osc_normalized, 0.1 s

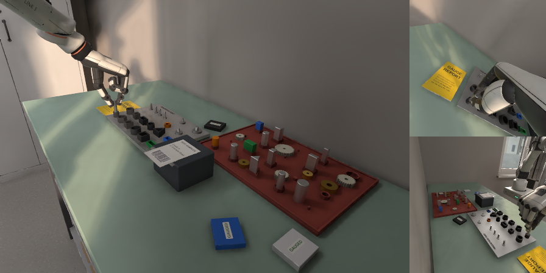R 573 551 76, 3 3 -100, 100 -3 3, 0, tips 21 52 176, 23 80 178, 9 64 90, -15 60 80, -31 59 72. Base. Camera 278 -319 394, 57 68 -46, 78 -63 3

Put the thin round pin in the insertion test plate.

[0.000, -0.001, -0.029, 0.000, 0.000, 0.000, 1.00, 0.000, 0.000, 0.000, 0.000, 0.000, 0.000, 0.000, 0.000, 0.000, 0.000, 0.000, 0.000, 0.000, 0.000, 0.000, 0.000, 0.000, 0.000]
